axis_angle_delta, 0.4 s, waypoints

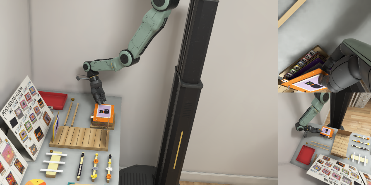R 368 -123 74, -34 90 -28, -24 -37 -90, 0, tips 18 45 148, 23 66 150, 8 54 76, -14 51 67. Base. Camera 316 1598 1071, -9 -88 -46, -99 4 12

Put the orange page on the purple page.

position: 0.1 -1.0 0.0; gripper: 0.1; thumb: 0.1 -0.3 0.0; index: 0.0 0.4 0.0; middle: 0.0 -0.1 0.1; ring: 0.0 -0.1 0.0
base: 0.0 0.0 0.0
